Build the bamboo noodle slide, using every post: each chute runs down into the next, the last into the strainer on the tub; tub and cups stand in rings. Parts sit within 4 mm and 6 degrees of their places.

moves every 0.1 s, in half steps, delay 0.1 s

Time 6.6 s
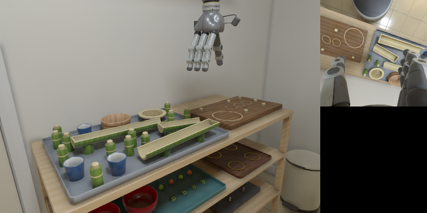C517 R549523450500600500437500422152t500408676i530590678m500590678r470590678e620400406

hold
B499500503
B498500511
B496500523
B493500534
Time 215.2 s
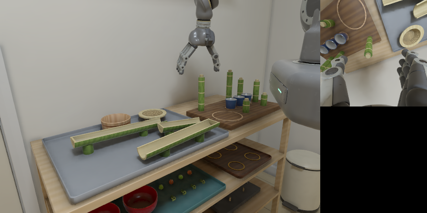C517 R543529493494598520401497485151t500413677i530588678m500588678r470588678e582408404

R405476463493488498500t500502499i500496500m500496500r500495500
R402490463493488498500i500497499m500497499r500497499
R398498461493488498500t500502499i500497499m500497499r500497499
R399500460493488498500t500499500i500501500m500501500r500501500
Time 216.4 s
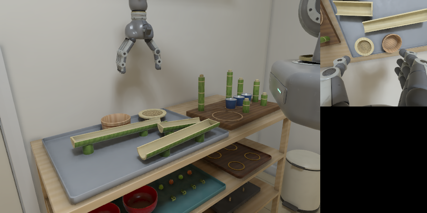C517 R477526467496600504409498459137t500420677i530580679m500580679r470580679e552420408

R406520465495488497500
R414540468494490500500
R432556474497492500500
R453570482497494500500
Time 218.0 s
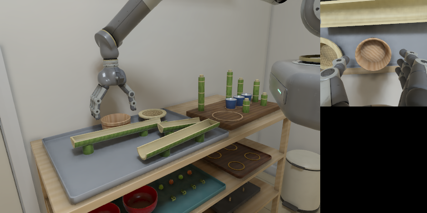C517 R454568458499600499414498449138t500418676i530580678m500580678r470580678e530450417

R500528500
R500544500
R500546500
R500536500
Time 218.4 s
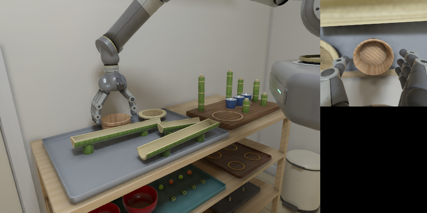C517 R454576458499600499414498449138t500418676i530580678m500580678r470580678e529454419

R500518500
hold
hold
Rt500508500i500494500m500494500r500494500
Rt500514500i500488500m500488500r500488500
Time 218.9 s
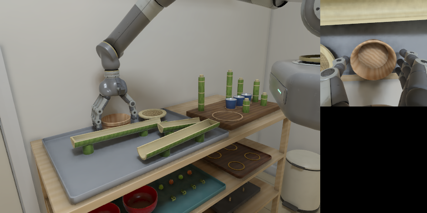C517 R454579458499600499414498449138t500418676i530580678m500580678r470580678e528456419

Ri500489500m500488500r500488500
Ri500489500m500488500r500488500
Rt500492500i500488500m500501500r500488500
Rt500495500i500501500m500499500r500501500
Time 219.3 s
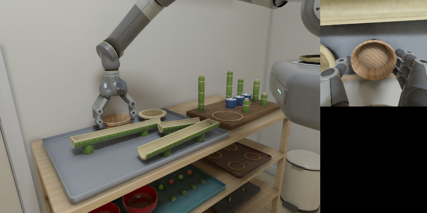C517 R454579458499600499414498449117t500429676i530567678m500569678r470567678e528456419

Rt500503501i500501500m500497500r500501500
Rt500515501i500495500m500489500r500495500
Rt500518501i500491500m500488500r500491500
Rm500488501
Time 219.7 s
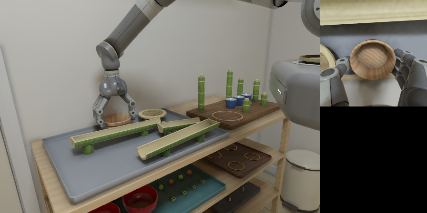C517 R454579458499600499414498449116t500428676i530562678m500568678r470561678e528456419

Rt500516501i500492500m500485501r500492500
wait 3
R502470499
R507440499
R528422502
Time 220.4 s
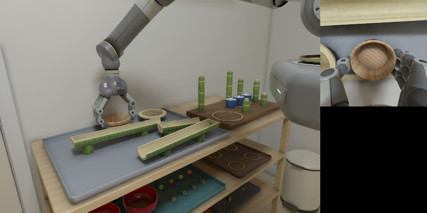C517 R454574458498600499414498449115t500429676i530561678m500567678r470561678e530451418

R552424505
R579448511
R599476510
R607494511
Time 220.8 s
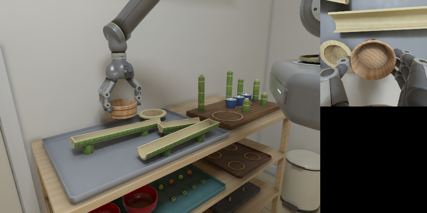C517 R468561460498600500414498449115t500429676i530561678m500567678r470561678e542436417

R605498512e567458511
R605498512
R605498512
R607500511
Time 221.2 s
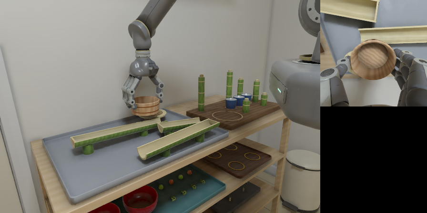C517 R491561462498600500414498449115t500429676i530561678m500567678r470561678e557427419

R604500510
R605500512
R605500512
R605498512
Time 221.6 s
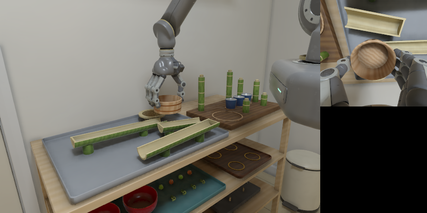C517 R515561465498600499414498449115t500429676i530561678m500567678r470561678e570421418

R605498512
R605500512
R606500509
R604498510
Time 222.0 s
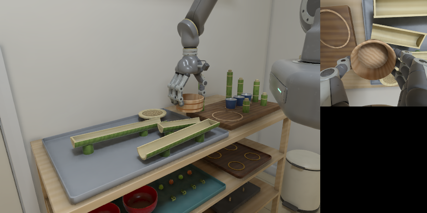C517 R539561467498600499414498449115t500429676i530561678m500567678r470561678e582417416

R604500510
R605502512
R603504512
R589516511499502498500
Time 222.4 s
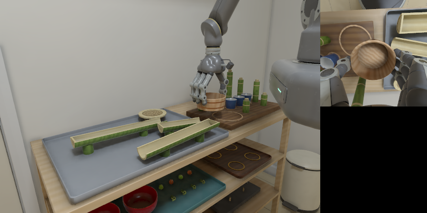C517 R562561470498600499414498449115t500429676i530561678m500567678r470561678e594416415

R569530506
R542540503
R521540503
R508524501
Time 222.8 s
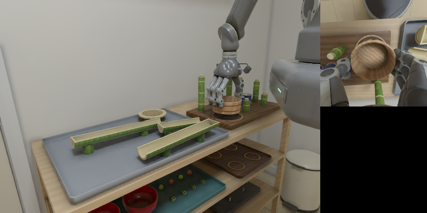C517 R575568471498600498414498450115t500429676i530561678m500567678r470561678e599420419

hold
hold
hold
R498500501
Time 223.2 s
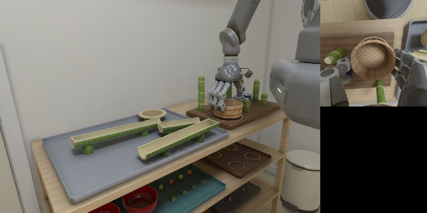C517 R576570471499600499413498450115t500429676i530561678m500567678r470561678e599420419

R498504501
R499508498
R499510498
R500510500
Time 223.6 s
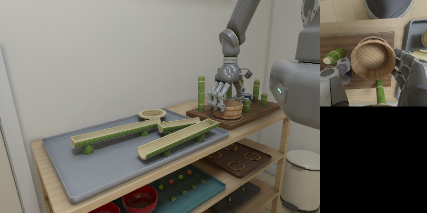C517 R575572471499600499413498450115t500429676i530561678m500567678r470561678e598421420

R500508500
R500508500
hold
hold
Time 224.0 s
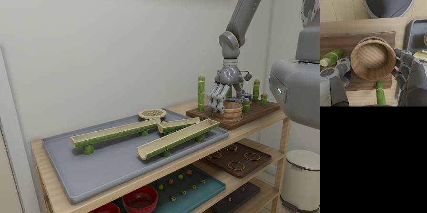C517 R575574471499600499413498450115t500429676i530561678m500567678r470560678e598422421

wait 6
Rt500509501i500495500m500491501r500496500
Rt500502500i500499500m500498500r500499500
Rt500499500i500501500m500501500r500501500
Rt500498500i500503500m500503500r500503500
Rt500497500i500504500m500504500r500504500
Rt500495500i500509500m500506500r500509500
Rt500490500i500514500m500509500r500514500
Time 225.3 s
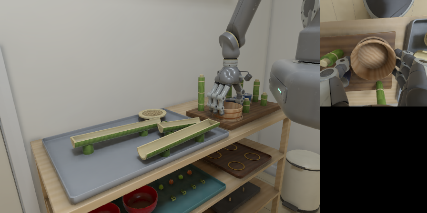C517 R575574471499600499413498450124t500424676i530567678m500572678r470566678e598422421

Rt500495500i500511500m500506500
hold
Rt500501500
Rt500501500
hold
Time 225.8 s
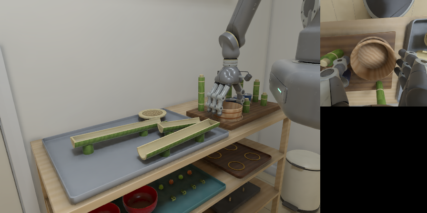C517 R575574471499600499413498450134t500420676i530577678m500578678r470577678e598422421

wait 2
R500472500
R500442500t500496500i500504500m500503500r500504500
R500416500t500494500i500506500m500506500r500507500
R499404498i500505500
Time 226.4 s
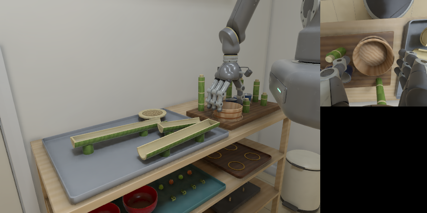C517 R575565471499600499414498450138t500418676i530580678m500580678r470580678e599416414

R497398500500498500500
R493398501
R479402503
R460410506
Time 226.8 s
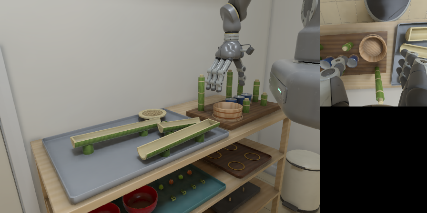C517 R574542472499600500414499449146t500414676i530583678m500584678r470584678e598406401

R435428511497498500500
R418448513499496498500
R405470516500496500500
R398488517
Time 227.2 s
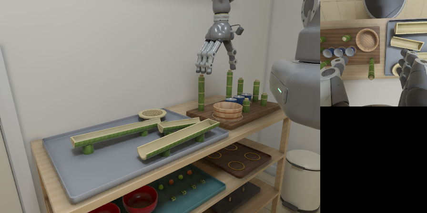C517 R559528474499600500415499448146t500414676i530583678m500584678r470584678e592405399

R398498517500496500500
R397500515500496500500
R398500514500496500500
R398500514501496502500e465530539
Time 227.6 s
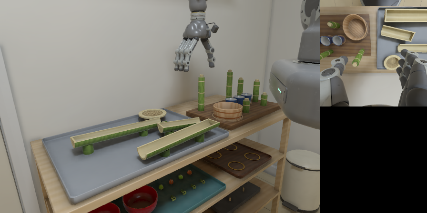C517 R536527477499600499416499446146t500414676i530583678m500584678r470584678e583410407

R398500517501496502500
R401502517501496502500
R398506514501496502500
R400514513501496502500
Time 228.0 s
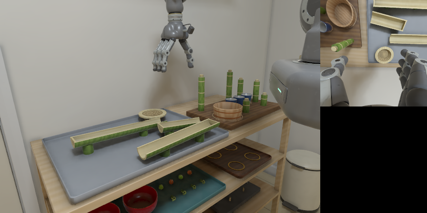C517 R514528481499600499418499443146t500414676i530583678m500584678r470584678e572418415

R411532513501496502500
R427550513500496500500
R447564509
R464574505
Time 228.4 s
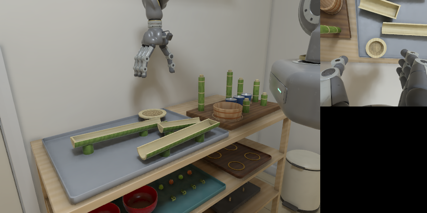C517 R495536483500600498419499441146t500414676i530583678m500584678r470584678e561429422

R483580502
R494584502
R500586500
R503582500
